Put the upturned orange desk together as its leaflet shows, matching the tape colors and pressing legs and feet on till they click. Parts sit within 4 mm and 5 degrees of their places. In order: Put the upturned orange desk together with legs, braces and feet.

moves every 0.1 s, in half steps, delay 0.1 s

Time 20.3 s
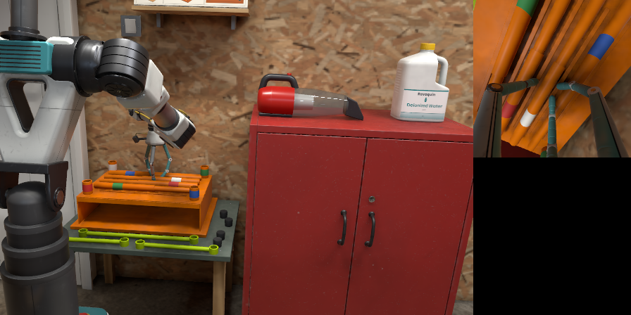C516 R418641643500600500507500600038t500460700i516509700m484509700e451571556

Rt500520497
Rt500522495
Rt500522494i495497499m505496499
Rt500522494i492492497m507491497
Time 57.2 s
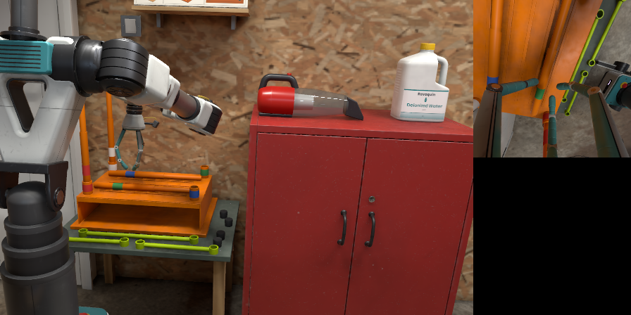C516 R402621611494600492474491404037t500460700i515509699m484509699e473560555

R528520492515466492500
R519530493510478495500
R509534497505488497500
R503528497
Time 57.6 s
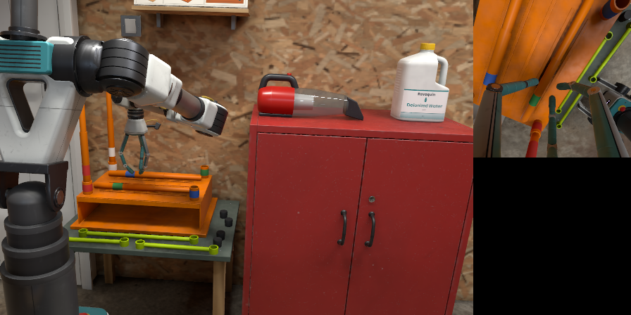C516 R407625610499600499492499400037t500460700i515509699m484509699e477560552

hold
R498504499
hold
hold
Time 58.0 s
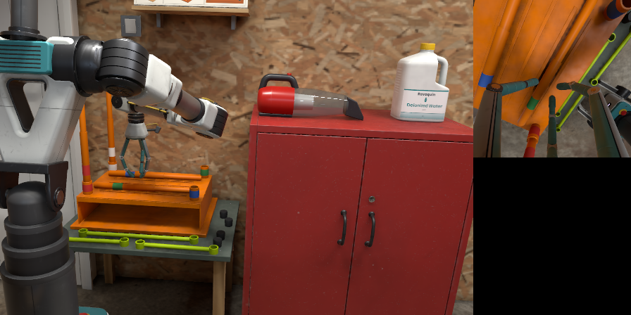C516 R407628610500600500493500400037t500460700i515509699m484509699e478561551

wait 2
R498512499
R500528500501500498500
R502548501
R504558501
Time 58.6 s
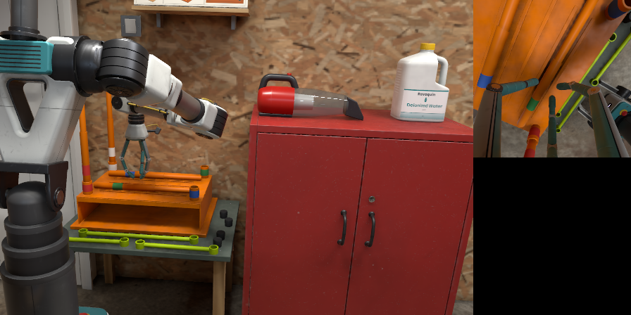C516 R407629610500600499493499400037t500460700i515509699m484509699e477562551

R504556501
R502546501
R500534500
R499524497
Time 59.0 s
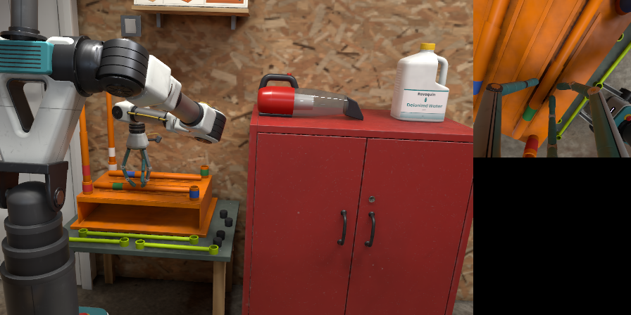C516 R408638611500600500493500400037t500460700i515509699m484509699e476565550

R498514499
hold
R498500499
hold
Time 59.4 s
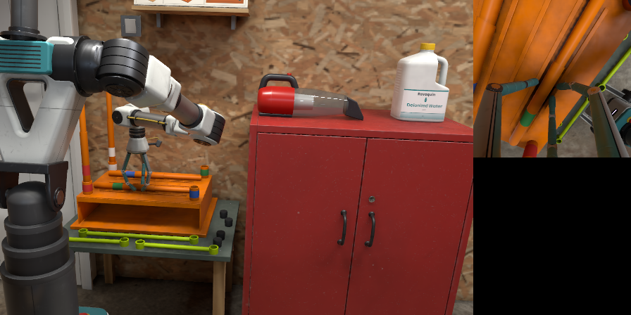C516 R408641611500600500493500400037t500460700i515509699m484509699e476566549

hold
Rt500512501i490494500m510494500
Rt500519497
Rt500522495
Rt500522494m504497500
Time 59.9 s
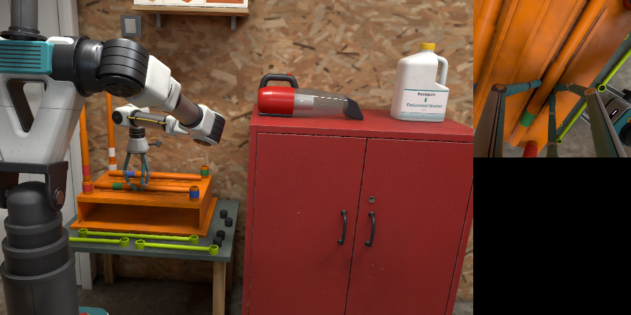C516 R408641611500600500493500400025t500467700i510506700m489506699e476566549

Rt500522494i494493498m506492499
Rt500522493i493487496m509486497
Rt500522493i491480493m510480495
Ri489476492m511476492
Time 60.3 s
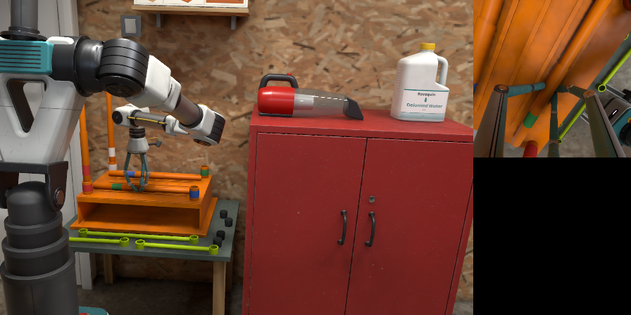C516 R408641611500600500493500400020t500476698i508510701m492510702e476566549

Rm511476492
Ri489476491m511476492
hold
hold
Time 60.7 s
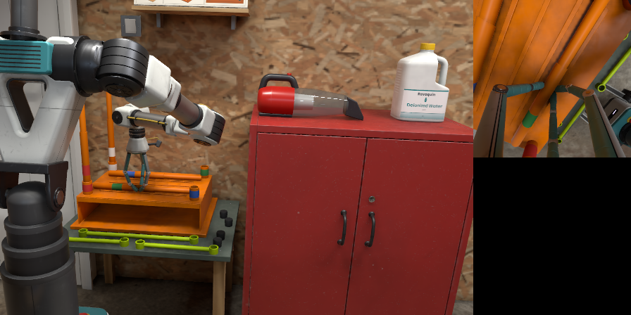C516 R408641611500600500493500400018t500474698i507508701m492508702e476566549

Rt500497501i498496498m505495497
Rt500510498i482487491m521486489
Rt500525492i467479481m536478479
R498496499t500539486i459475474m541474473
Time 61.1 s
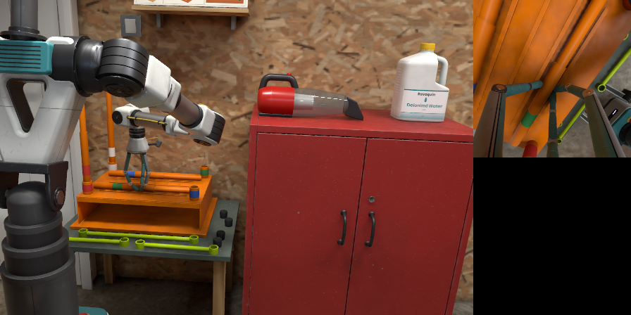C516 R408641611500600500493500400018t500470699i507505700m494505701e476566549

R498486499t500539486i459475473
R498472499t500536487m542473472
R500452500503500499500
R504438501503498497500
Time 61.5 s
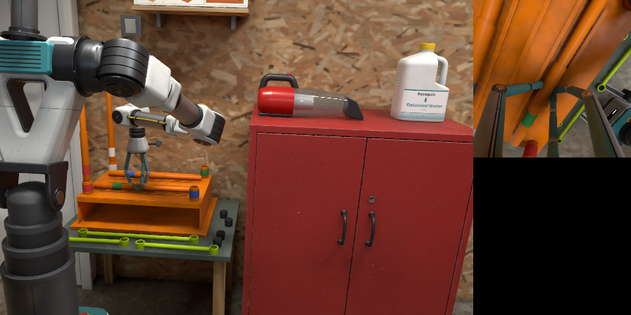C516 R408641611500600500493500400014t500472698i504505699m497505699e476566549

R512428510506494494500
R521426519508490488500
R535424534514484481500
R546426546519480474500
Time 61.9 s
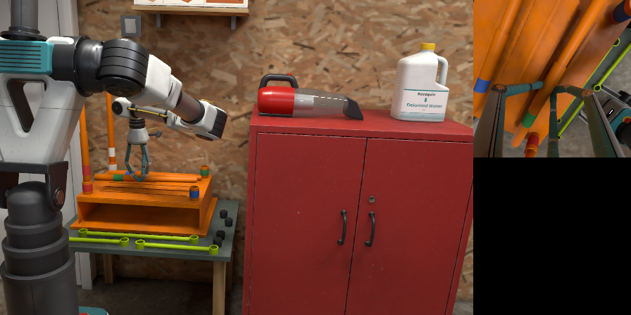C516 R410631612503600502495503400013t500472698i504505699m497505699e478562551

R556426554522476469500
R561428557525474468500
R563428558525474466500
R563430558524474466500
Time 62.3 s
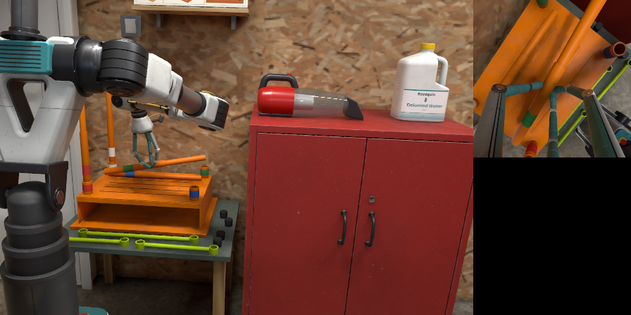C516 R419620621516598514508513401013t500472698i504505699m497505699e479555554

R564430556524474464500t500535488
R563432554523476461500
R562436549523476461500
R562438549523476461500
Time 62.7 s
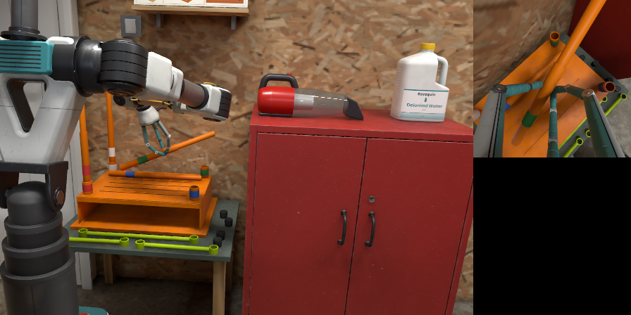C516 R430609631531590530525522406013t500472698i504505699m497505699e481548555

R561440547521476461500
R561440545522478459500
R559442544522478459500
R560444542522480459500
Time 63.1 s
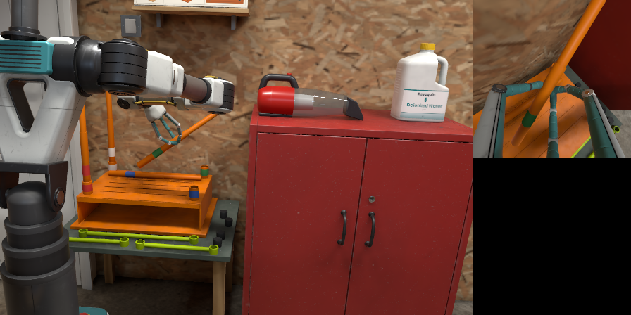C516 R441600640544578544542526413013t500472698i504505699m497505699e484542556

R559448540520480458500
R555454537520480458500
R550460533520480458500
R547464530522482457500
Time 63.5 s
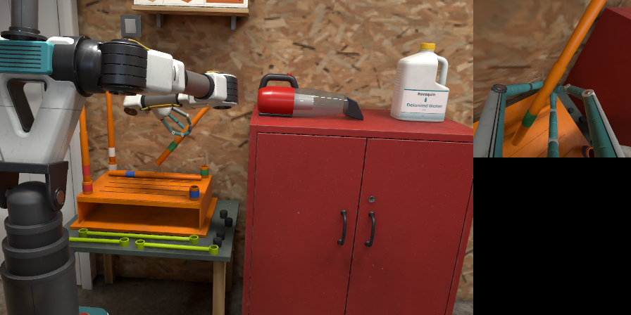C516 R450592647553564556555524420013t500472698i504505699m497505699e487538555

R544470527522484457500
R539476523520484456500
R536480520520484456500
R532486517520484456500e508498494
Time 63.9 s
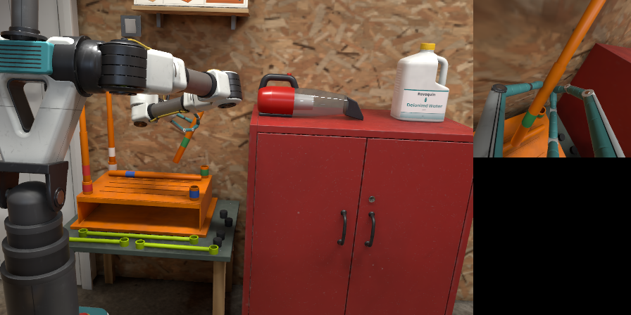C516 R458586653560544567567519428013t500472698i504505699m497505699e489537554

R533488515520486456500
R531490514520486456500
R530490512519486460500
R526492510517488466500
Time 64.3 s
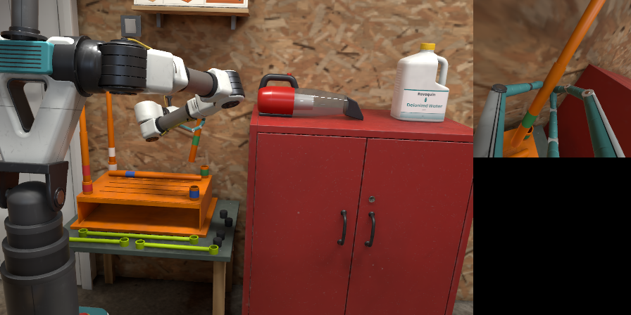C516 R464582657561519577577507437013t500472698i504505699m497505699e490537553

R520498509513490473500
R513504506510494480500
R506512502
R503514499
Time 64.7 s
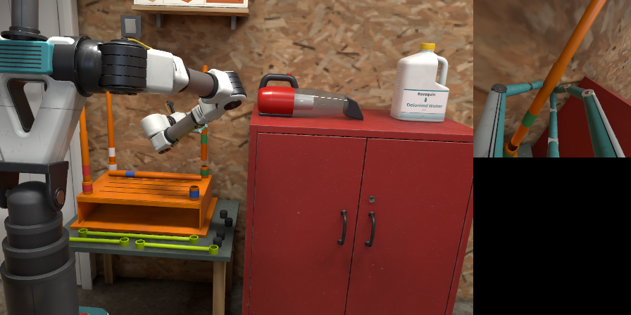C516 R468581659559502581581499441013t500472698i504505699m497505699e491538552

hold
hold
R498498499
hold
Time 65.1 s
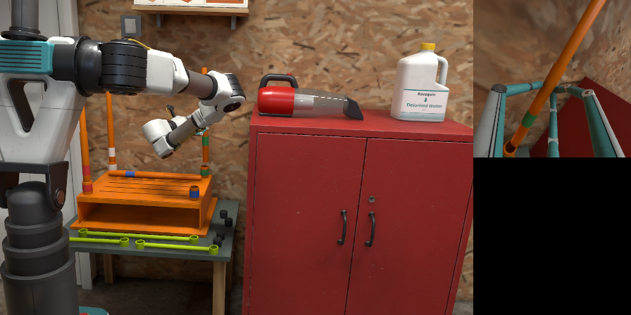C516 R469583659558500581581498442013t500472698i504505699m497505699e490540552

hold
hold
hold
hold
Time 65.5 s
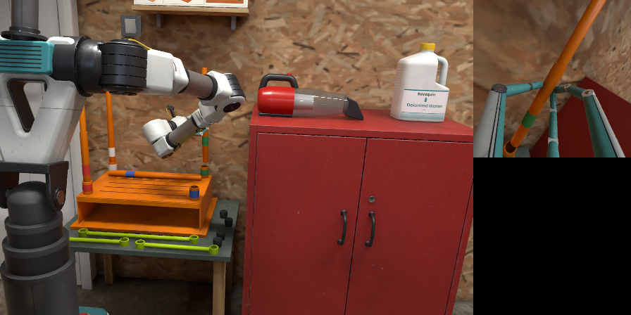C516 R469583660558500581581498442013t500472698i504505699m497505699e490540552

hold
R497494497
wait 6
R499498497
R499502497502500501500
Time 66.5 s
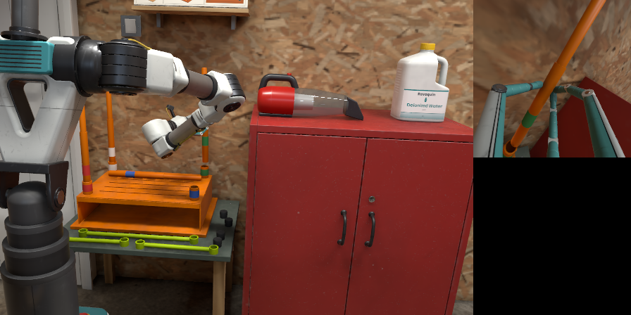C516 R469583659558500581581498442013t500472698i504505699m497505699e490540552

R499506496501500503500
R499510496503500503500
R499510496503500505500
R499512496
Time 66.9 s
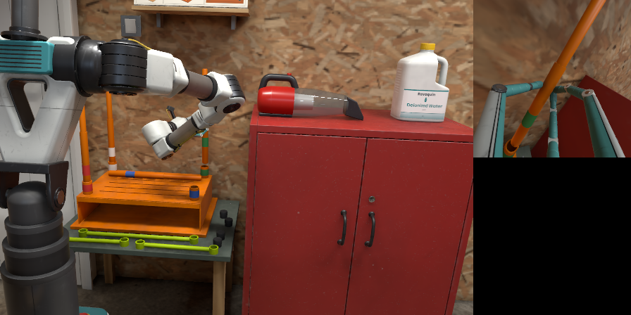C516 R469584659558500581581500442013t500472698i504505699m497505699e490540552

R499512496
R499512497
R499512497
R498510499
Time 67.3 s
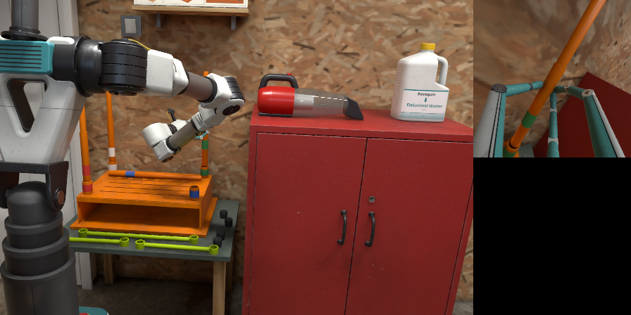C516 R469587659558501581581501442013t500472698i504505699m497505699e489542552

R499510497
R499510497
R499512497
R499512497
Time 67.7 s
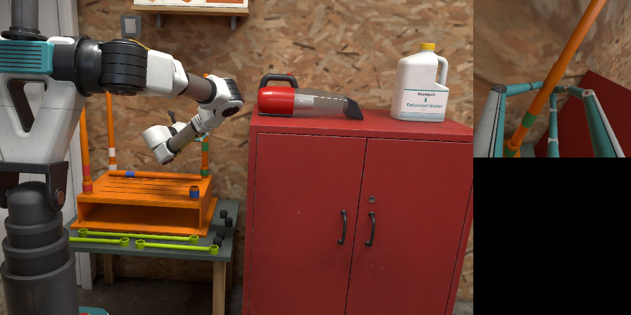C516 R469589659558500581581501442013t500472698i504505699m497505699e489543552

R498512499
R499512497
R498512499
R497512497
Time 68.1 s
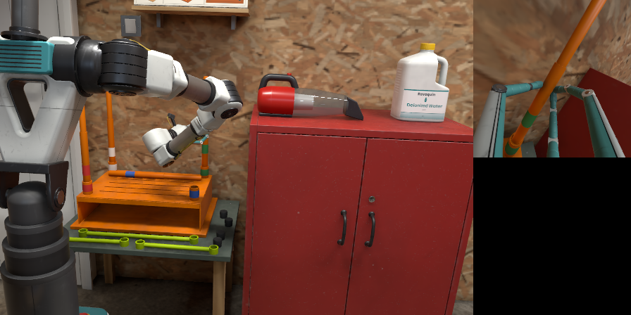C516 R469592659558500581581501442013t500472698i504505699m497505699e488545552

R497512497
R499512497
R499512497
R498512499
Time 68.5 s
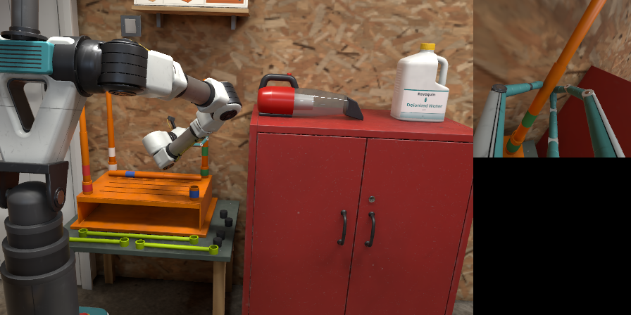C516 R469595659558500581581501442013t500472698i504505699m497505699e487546552

R496512499
R496510499
R499510497
R499510497
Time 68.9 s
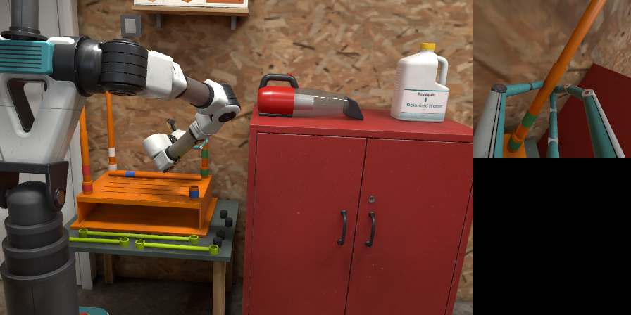C516 R469597659558501581581501442013t500472698i504505699m497505699e486548552

R499512497
R499512497
R499512497
R499512497e492504504
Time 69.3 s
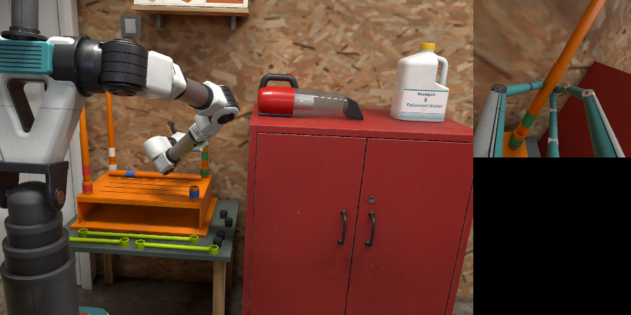C516 R469600659558500581581501442013t500472698i504505699m497505699e485549552

R499510497
R499512497
R499518497
R499522497
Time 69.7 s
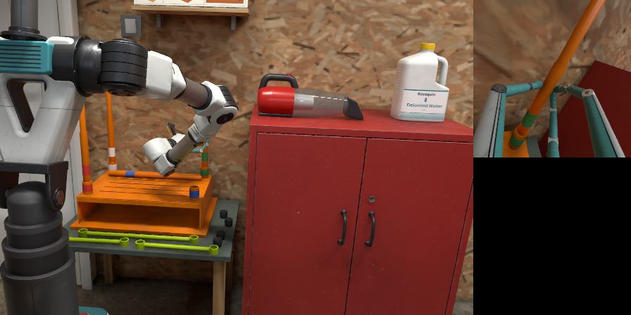C516 R469601659558500581581502442013t500472698i505504699m498504699e485549553

R499526497
R499528497
R499532497
R499534497
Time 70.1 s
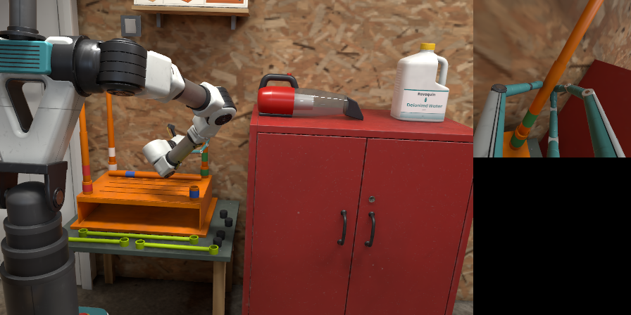C516 R469601659558498581581503442014t500472698i506504699m500504699e484551553

R500498500498500499500
Rm537473473
hold
hold
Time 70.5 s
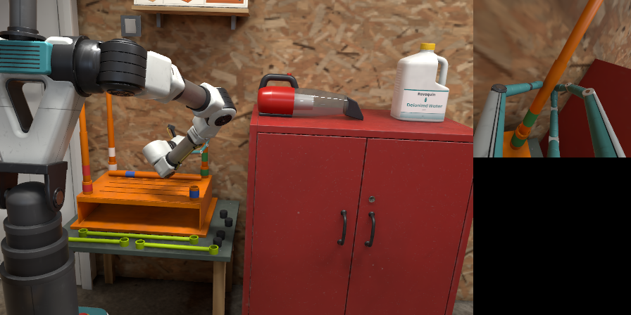C516 R469602659558499581581503442015t500472698i508504700m501504699e484551553

R499496497
R499496497498500499500
R499496497496500499500
R499494497
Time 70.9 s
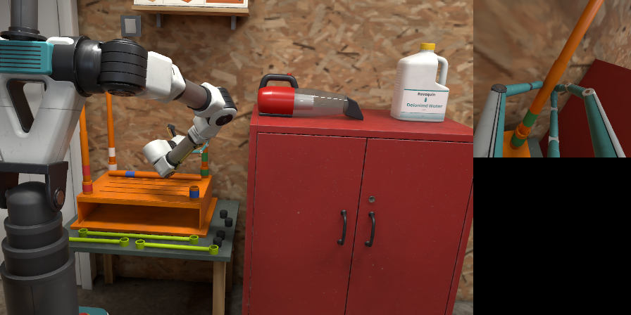C516 R469602659558499581581503442015t500472698i507504699m501504699e484551553

R499492497
R499490497
R499490497
hold
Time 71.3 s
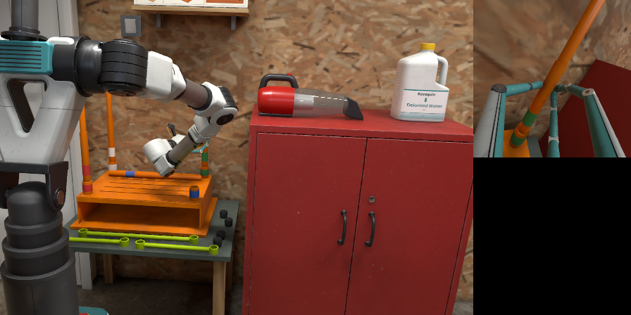C516 R469601659558500581581501442014t500472698i507504699m500504699e485550553

hold
hold
Rt500485500i509505500m489502500
hold
Rt500484500m488503500
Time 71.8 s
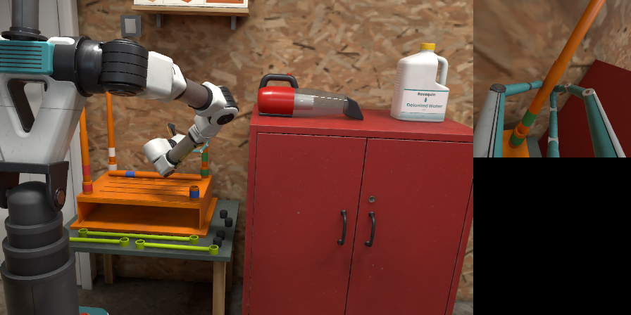C516 R469601659558500581581501442019t500467698i507505698m497504699e485550552

Rt500493500m487505501
Rt500503500m488505500
Rt500506500m496502500
Rt500505501m502500500
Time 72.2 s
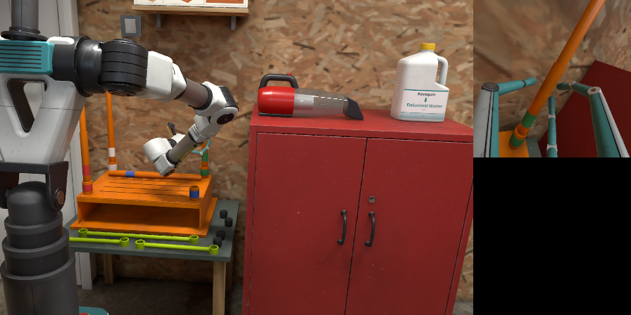C516 R469601659558500581581501442041t500458698i515509699m481510699e485549553

Rt500501501
Rm503499500
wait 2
R493496489
R486496477
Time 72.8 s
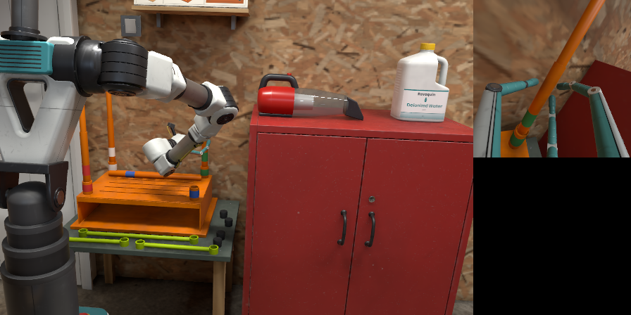C516 R469601659558500581581501442037t500460699i515509699m485509699e485550553

R476498463499500502500
R467498454496502505500
R455500456494506513500
R448500465489508522500
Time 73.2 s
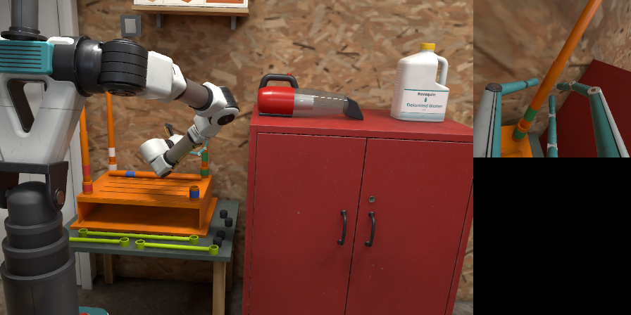C516 R466601655558501581581502442037t500460699i515509699m485509699e486550552

R445502476483512532500
R442502484481516540500
R440502489478518543500
R437504493478518543500
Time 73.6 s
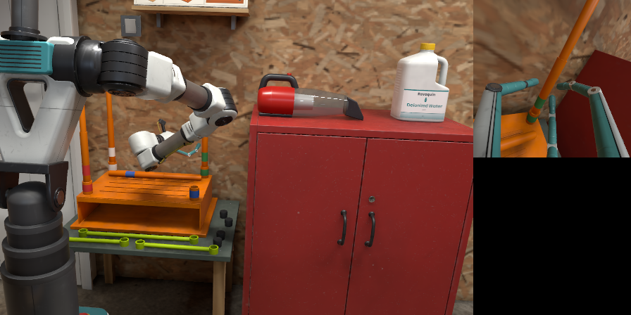C516 R459603650561516577577509437037t500460699i515509699m485509699e484551552

R439504495478518543500
R440504498478520543500e469496519
R441502500480520544500
R441502502480522544500
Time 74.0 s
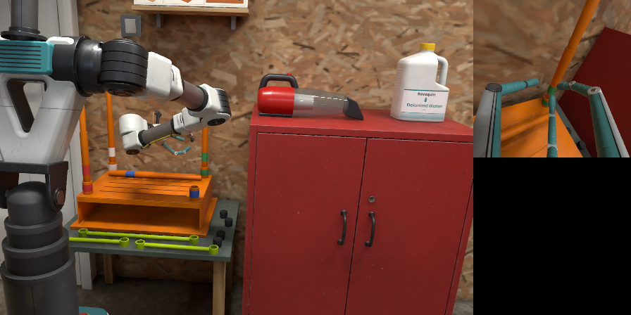C516 R450605648562539568567518428037t500460699i515509699m485509699e480551555

R442502503480522544500
R444502505478522543500
R443502507478522543500
R445502508478522543500
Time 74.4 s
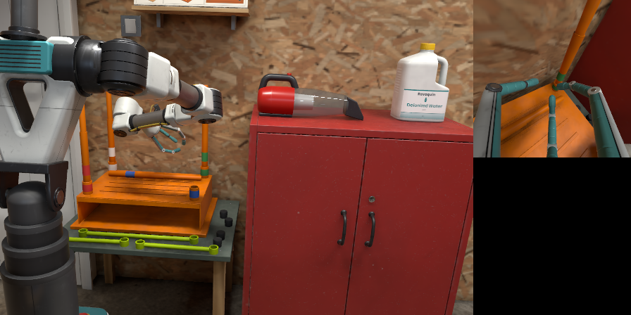C516 R442607648559558557555523420037t500460699i515509699m485509699e474551558

R445504508478524543500
R448506506478524543500
R448510506478524543500
R448514504478524541500
